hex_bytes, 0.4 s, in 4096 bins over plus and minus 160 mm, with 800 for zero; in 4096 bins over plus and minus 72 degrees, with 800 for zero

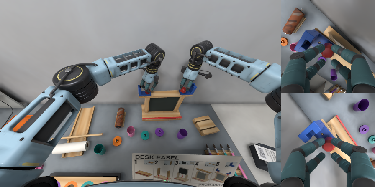R 275 401 417, 5 100 0, -58 3 -81, 12, tips 19 -14 131, 19 14 131, -19 14 131, -19 -14 131. L 47 404 406, -5 100 8, 76 -1 65, 12, tips 18 14 131, 19 -14 131, -19 -14 131, -19 14 131. Base. Head 0 48. Camera 690, 0 75 67, 100 0 0

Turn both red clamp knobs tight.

8007FF8007FF7F94D2E3580080080080080080080080080080080080080880080780C80224BE3B800800800800800800800800800800800800800800800800800
